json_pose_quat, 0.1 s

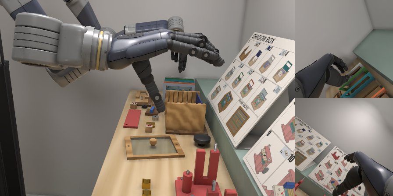R 527 -403 293, 70 12 -71, 70 12 71, 96, tips 15 -12 123, 21 106 124, 4 106 125, -13 107 122, -28 104 102. L 582 396 153, 2 10 -100, -23 -97 -10, 12, tips 15 -34 125, 24 -60 126, 6 -60 126, -10 -40 66, -22 -39 59. Base. Camera 484 -836 406, -4 95 -31, 100 6 3
{"right": {"position": [0.527, -0.403, 0.293], "rotation": [0.246, 0.593, 0.708, 0.294], "gripper": 0.096, "thumb": [0.015, -0.012, 0.123], "index": [0.021, 0.106, 0.124], "middle": [0.004, 0.106, 0.125], "ring": [-0.013, 0.107, 0.122], "little": [-0.028, 0.104, 0.102]}, "left": {"position": [0.582, 0.396, 0.153], "rotation": [0.049, -0.992, 0.117, -0.004], "gripper": 0.012, "thumb": [0.015, -0.034, 0.125], "index": [0.024, -0.060, 0.126], "middle": [0.006, -0.060, 0.126], "ring": [-0.010, -0.040, 0.066], "little": [-0.022, -0.039, 0.059]}, "base": [0.000, 0.000, 0.000]}

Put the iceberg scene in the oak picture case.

{"left": {"position": [0.580, 0.412, 0.134], "rotation": [0.054, -0.997, 0.056, -0.004], "index": [0.024, -0.061, 0.126], "little": [-0.021, -0.039, 0.059]}}
